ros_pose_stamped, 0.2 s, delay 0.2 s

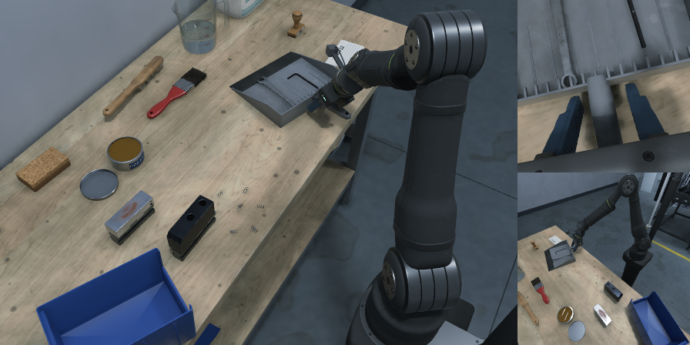R 432 -405 932, 52 -15 -84, -29 -96 0, 50. Camera 36 547 1883, 33 -54 -77, -85 -53 0
pose: {position: {x: 0.4323, y: -0.4047, z: 0.9322}, orientation: {x: 0.950, y: -0.139, z: 0.278, w: 0.040}}
gripper: {position: 0.0503}

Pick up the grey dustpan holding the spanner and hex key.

pose: {position: {x: 0.4379, y: -0.4064, z: 0.9222}, orientation: {x: 0.950, y: -0.139, z: 0.278, w: 0.040}}
